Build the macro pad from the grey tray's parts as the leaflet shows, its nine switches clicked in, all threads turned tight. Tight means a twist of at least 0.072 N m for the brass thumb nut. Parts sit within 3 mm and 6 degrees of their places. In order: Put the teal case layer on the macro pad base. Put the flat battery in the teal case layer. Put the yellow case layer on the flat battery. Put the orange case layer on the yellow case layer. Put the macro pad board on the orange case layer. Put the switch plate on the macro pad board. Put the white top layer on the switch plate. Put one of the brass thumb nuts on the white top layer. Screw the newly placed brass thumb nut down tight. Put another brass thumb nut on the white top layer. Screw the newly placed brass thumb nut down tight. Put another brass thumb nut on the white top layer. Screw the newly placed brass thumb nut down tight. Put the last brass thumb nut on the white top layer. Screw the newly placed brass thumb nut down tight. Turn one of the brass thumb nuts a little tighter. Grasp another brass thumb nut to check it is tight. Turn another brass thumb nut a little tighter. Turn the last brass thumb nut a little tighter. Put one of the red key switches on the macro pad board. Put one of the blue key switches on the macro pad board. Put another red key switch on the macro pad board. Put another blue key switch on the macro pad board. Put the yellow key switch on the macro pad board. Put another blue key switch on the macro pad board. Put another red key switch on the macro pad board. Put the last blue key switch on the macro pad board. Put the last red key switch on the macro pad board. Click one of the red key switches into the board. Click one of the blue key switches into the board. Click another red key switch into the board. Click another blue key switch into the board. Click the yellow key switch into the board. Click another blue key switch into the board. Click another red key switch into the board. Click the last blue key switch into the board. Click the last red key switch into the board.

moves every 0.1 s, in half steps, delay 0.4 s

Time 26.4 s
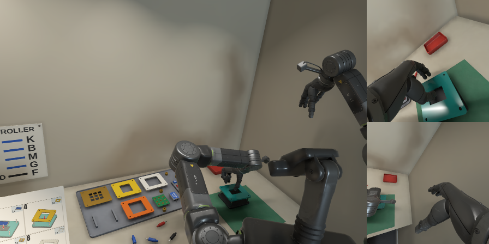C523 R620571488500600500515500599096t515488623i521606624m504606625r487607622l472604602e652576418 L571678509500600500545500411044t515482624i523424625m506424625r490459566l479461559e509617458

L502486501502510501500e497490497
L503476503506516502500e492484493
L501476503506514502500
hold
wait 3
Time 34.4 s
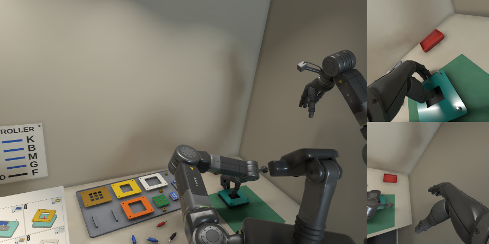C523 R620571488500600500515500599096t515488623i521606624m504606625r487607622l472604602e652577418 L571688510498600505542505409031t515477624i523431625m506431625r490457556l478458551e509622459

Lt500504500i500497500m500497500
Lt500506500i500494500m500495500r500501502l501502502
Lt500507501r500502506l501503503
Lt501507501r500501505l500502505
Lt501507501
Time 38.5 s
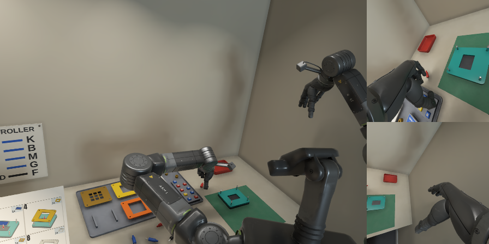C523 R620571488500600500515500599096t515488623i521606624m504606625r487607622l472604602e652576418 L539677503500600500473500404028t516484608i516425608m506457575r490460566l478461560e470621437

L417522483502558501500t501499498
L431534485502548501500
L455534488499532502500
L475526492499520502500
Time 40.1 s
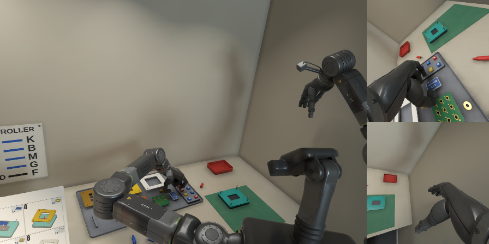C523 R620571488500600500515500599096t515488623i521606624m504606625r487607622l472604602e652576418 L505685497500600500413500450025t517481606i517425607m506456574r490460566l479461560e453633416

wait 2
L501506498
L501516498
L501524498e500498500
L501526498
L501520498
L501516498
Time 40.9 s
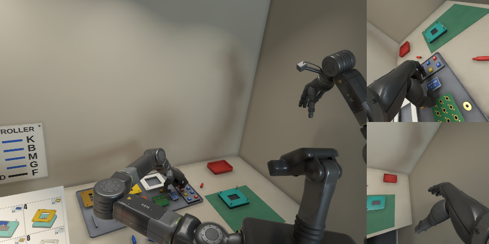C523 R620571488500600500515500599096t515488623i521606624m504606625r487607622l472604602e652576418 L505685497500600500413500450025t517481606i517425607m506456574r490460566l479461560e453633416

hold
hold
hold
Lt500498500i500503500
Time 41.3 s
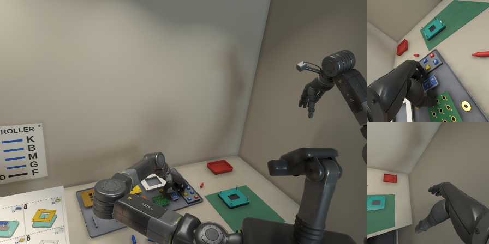C523 R620571488500600500515500599096t515488623i521606624m504606625r487607622l472604602e652576418 L505691497500600500413500450025t517481606i517425607m506456574r490460566l479461560e453634416

Lt500496500i500505500
hold
Li501505500
Li501505500
Lt500497500i500505500
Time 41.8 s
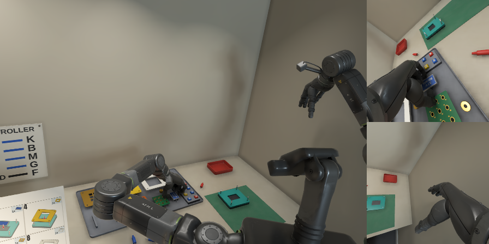C523 R620571488500600500515500599096t515488623i521606624m504606625r487607622l472604602e652576418 L505692497500600500413500450023t517480606i517427607m506456574r490460566l479461560e453634416

Lt500498500i499500500
Lt500499500i500501499m500500499r500500499l500500499
Lt500498499i501503498m500500497r500500497l500500497
hold
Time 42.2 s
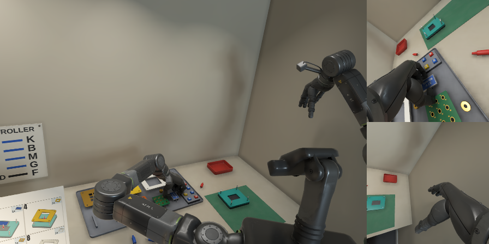C523 R620571488500600500515500599096t515488623i521606624m504606625r487607622l472604602e652576418 L505692497500600500413500450017t517477606i518433608m506456574r490460566l479461560e453634416

Lt500497499i501505499m500500497r500500497l501500497
Lm500500497r500500497l501499497
Lm500500497r500500497
Lm500500497r500500497l500500498
Lm500500497l500499498
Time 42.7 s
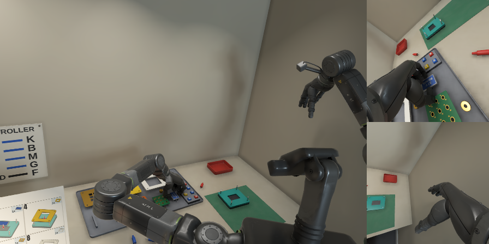C523 R620571488500600500515500599096t515488623i521606624m504606625r487607622l472604602e652576418 L505692497500600500413500450016t517476606i518433607m506456571r490460564l479461557e453634416

L503494499
L503486499m500499498r500499498
L503478499
L505468497502498501500
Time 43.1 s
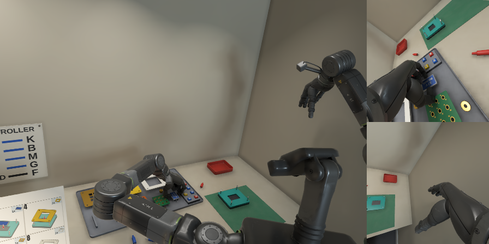C523 R620571488500600500515500599096t515488623i521606624m504606625r487607622l472604602e652576418 L505692497500600500413500450016t517475607i518433608m506456568r490460560l479460554e453634416

L513458498500492500500m500500499r499499499l500499499
L530446499500482500500
L552438501500470500500
L572444503500458500500
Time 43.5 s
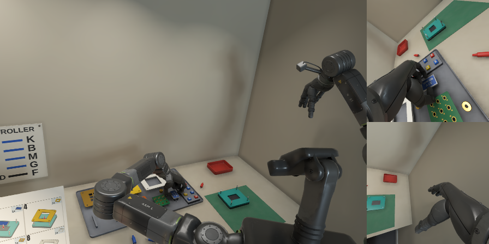C523 R620571488500600500515500599096t515488623i521606624m504606625r487607622l472604602e652576418 L505689497500600500414500450016t517475607i518433608m506455565r490459558l479459553e453634416

L589460504500446500500e518472531
L599478503500438500500e527466542
L604488503500436500500
L605494505500434500500
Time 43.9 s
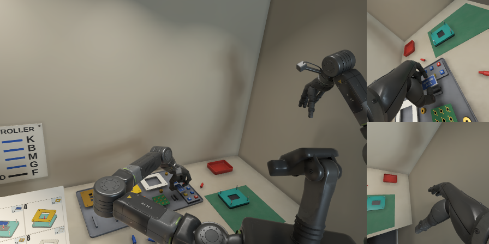C523 R620571488500600500515500599096t515488623i521606624m504606625r487607622l472604602e652576418 L512679497500600500422500437016t517475607i518433608m506456565r490459557l478458552e453632416

L607496506503432499500
L611498507503430499500
L611496505503430499500e612460593
L610498505501432498500e632460589
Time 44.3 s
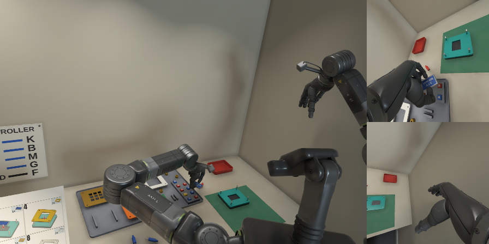C523 R620571488500600500515500599096t515488623i521606624m504606625r487607622l472604602e652577418 L531675498499600499453499412016t517475607i518433608m506456565r490459557l478458552e459625424

L605504505503434499500
L593518504500440500500
L579536501500450500500
L560540502500462500500
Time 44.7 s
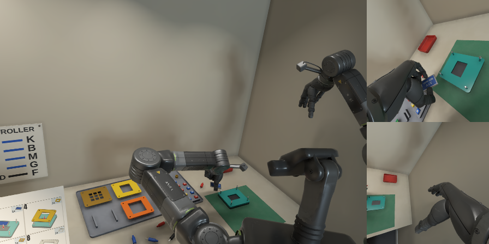C523 R620571488500600500515500599096t515488623i521606624m504606625r487607622l472604602e652576418 L553675500500600500498500400016t517475607i518433608m506456565r490459557l478458552e476618442

L539536502502476501500
L521522500502486501500
L507510498
hold
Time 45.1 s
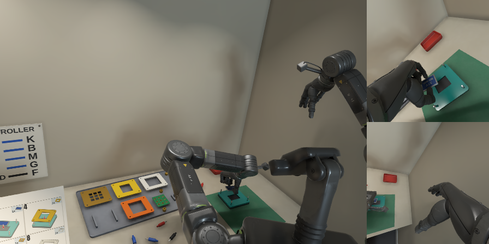C523 R621571488500600500515500599096t515488623i521606624m504606625r487607622l472604602e652576418 L570680501500600500535500406016t517475607i518433608m506456565r490459557l478458552e501616455

hold
hold
L501498498
Le500496500
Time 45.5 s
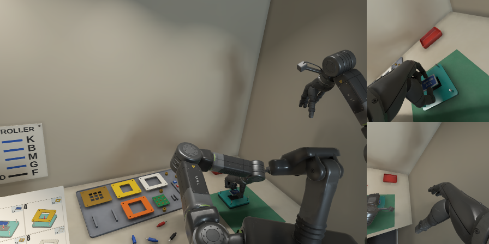C523 R620571488500600500515500599096t515488623i521606624m504606625r487607622l472604602e652576418 L574685501499600501543501410016t517475607i518433608m506456565r490459557l478458552e510619458

hold
hold
hold
hold
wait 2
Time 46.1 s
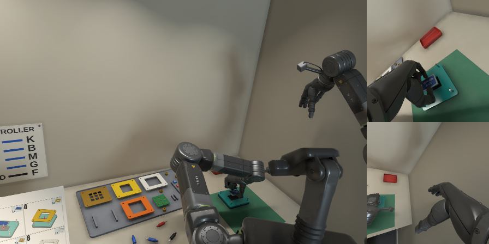C523 R620571488500600500515500599096t515488623i521606624m504606625r487607622l472604602e652576418 L574685501499600501543501410016t517475607i518433608m506456565r490459557l478458552e510619459

hold
hold
L499498497
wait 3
L500500500502500494500
L500504500504500489500
L499510497506500481500
L497512497507500477500
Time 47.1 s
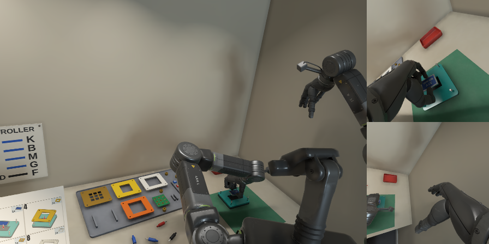C523 R620571488500600500515500599096t515488623i521606624m504606625r487607622l472604602e652576418 L574685501499600501543501410016t517475607i518433608m506456565r490459557l478458552e510619458

L497514497509500478500
L499514497508498480500
L501512498506498487500
L501510498502500492500
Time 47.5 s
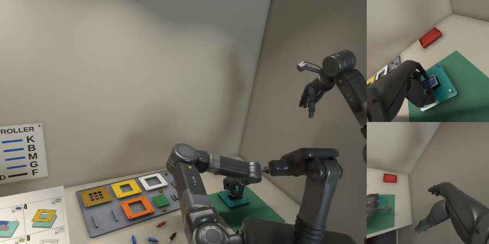C523 R621571488500600500515500599096t515488623i521606624m504606625r487607622l472604602e652576418 L574686502508600504543500410016t517475607i518433608m506456565r490459557l478458552e507620458

L499508497e498500499
L497504497
L497498497
L497498495
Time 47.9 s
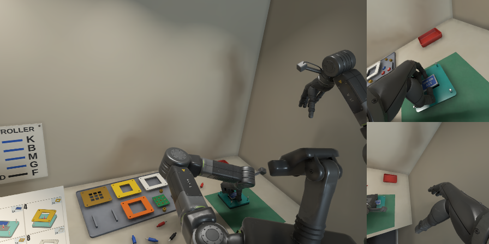C523 R620571488500600500515500599096t515488623i521606624m504606625r487607622l472604602e652576418 L574689502520598508544499410016t517475607i518433608m506456565r490459557l478458552e501624457

hold
hold
hold
Lt500499499i500503499
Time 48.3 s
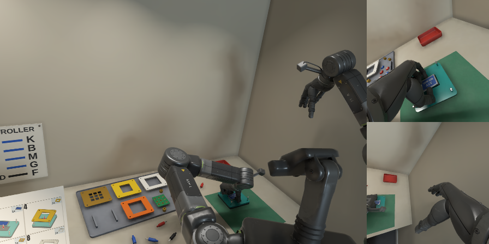C523 R620571488500600500515500599096t515488623i521606624m504606625r487607622l472604602e652576418 L574690501521597508544498410016t517475607i518433608m506456565r490459557l478458552e500624457

Lt500501500i500501500
Li500499500
Lt500502500i500498500
Lt500503500i500496500m500500501
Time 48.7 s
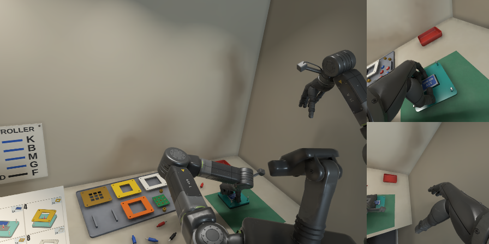C523 R620571488500600500515500599096t515488623i521606624m504606625r487607622l472604602e652576418 L574690501521598508544498410016t517475607i518433608m506456565r490459557l478458552e500624457

Lt499505500i499493500m500501505r500502503l500502504
Lm500501507r500501506l500501503
Lm500500506l500500503
Lm500500504r500500504l500500503
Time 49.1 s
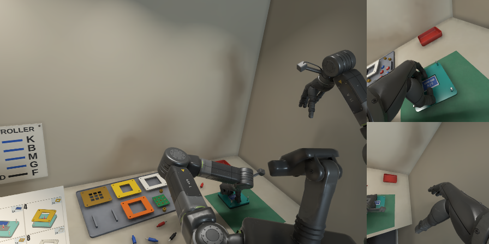C523 R620571488500600500515500599096t515488623i521606624m504606625r487607622l472604602e652576418 L574690501521598508544498410018t517477607i517431608m506456565r490459557l478458552e500624457

Lm500500503l500500502
L501496498r500500502l500500502
L500494500r500500502
L500488500499500502500
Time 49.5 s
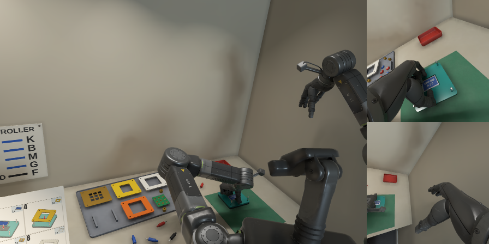C523 R620571488500600500515500599096t515488623i521606624m504606625r487607622l472604602e652576418 L574690501521598508544498410026t516481607i517425608m506456572r490460563l478459556e500624457

L501480498499500504500l501501501
L503470499496500511500
L504462499493500523500
L506460500489500528500l500501501
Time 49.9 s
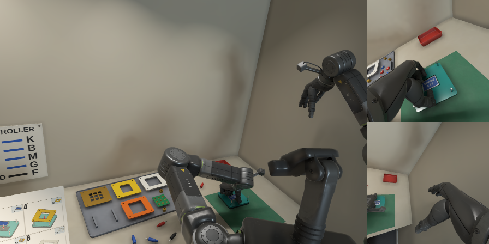C523 R620571488500600500515500599096t515488623i521606624m504606625r487607622l472604602e652576418 L573690501521598508544498410026t516481607i517425608m506457574r490460566l478459558e500624457

L507466498490500526500
L503478499492500519500
L501488498
hold
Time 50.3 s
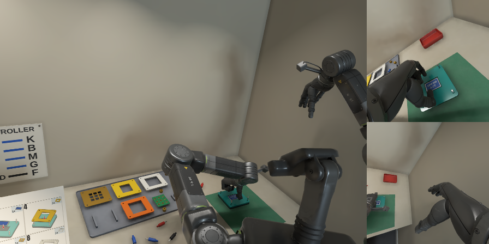C523 R620571488500600500515500599096t515488623i521606624m504606625r487607622l472604602e652576418 L573684501510599504544500410026t516481607i517425608m506457574r490460566l479460559e503621457

hold
hold
hold
hold
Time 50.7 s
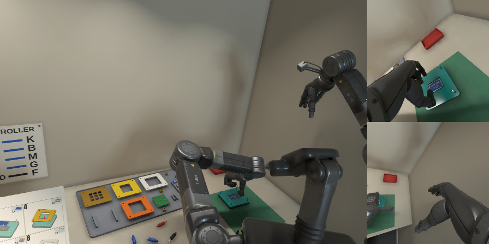C523 R621571488500600500515500599096t515488623i521606624m504606625r487607622l472604602e652576418 L574681501500600500544500410026t516481607i517425608m506457574r490460566l478461560e509617458

hold
Lt500500501i500499502m500500501
Lt501504508i500493510m499499512
Lt503514515i502481516m499488533
Lt500525515i504476513m499458547
Lt499525508i507480505m501445536
Lt499516502i504492501m501452517
Lt498507499i503496499m501473502
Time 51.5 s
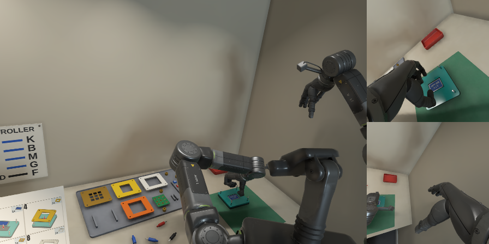C523 R620571488500600500515500599096t515488623i521606624m504606625r487607622l472604602e652576418 L574681501500600500544500410028t516482609i516422612m506457577r490460566l478461560e509617458

hold
hold
L488488498t499494501i501504500m500507500
L473480498t500489501i501508500m500512500
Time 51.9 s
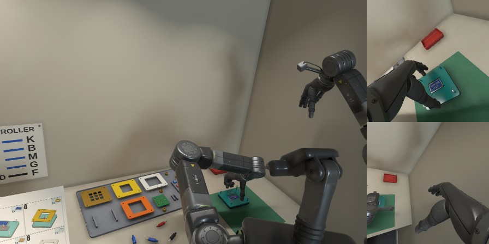C523 R620571488500600500515500599096t515488623i521606624m504606625r487607622l472604602e652576418 L574681501500600500544500410095t517510624i522396625m506405626r490460566l478461560e509617458

L445474496t500488501i501508499m500512500e449486482
L419478492500498500500t500488500m500512500e427488473
L396484491t500488500i500506499m500512500e409494463
L385492492502498501500t500488500i500511500m500512500e399500454
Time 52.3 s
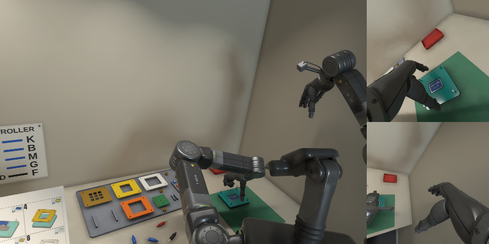C523 R621571488500600500515500599096t515488623i521606624m504606625r487607622l472604602e652576418 L573681501500600500544500410096t515510624i523400626m506396625r490460566l478461560e509617458

L379496492502498501500t500488500i500512500m500512500
L380498490500496500500t500489500i500512500m500512500
L381498491t500491500i500511500m500505500
L381498491499498502500t500498500i500505500m500505500e414520434
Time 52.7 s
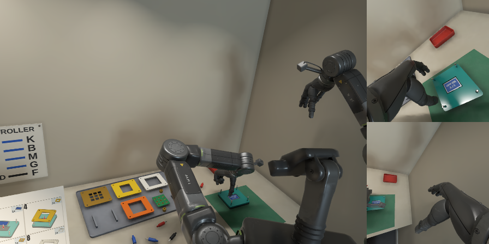C523 R620571488500600500515500599096t515488623i521606624m504606625r487607622l472604602e652576418 L559677500500600500544500410069t515495624i524409625m506412625r490460566l478461560e495614453

L379498492501498503500t500498500i500504500e419520425
L381498491m500501500e426524421
L381498491502498501500t500494499i499504499m500502499r500499498l501499498
L381498491t500499500i500501500m500501500r500499500l501500500
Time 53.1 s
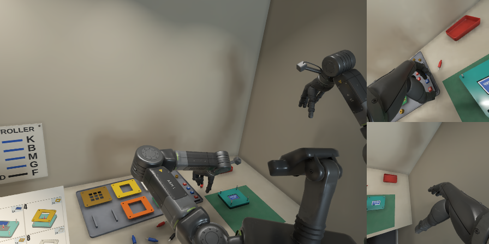C523 R620571488500600500515500599096t515488623i521606624m504606625r487607622l472604602e652576418 L535676499500600501546500411040t515481625i524425626m506426625r490460566l478461560e475617441

L381496491500496500500t500496499i500502499m500503499r500500499l501500500
L381496493t500501500i500499500m500500501r500500501
L381496493501498503500
L381498491501498503500
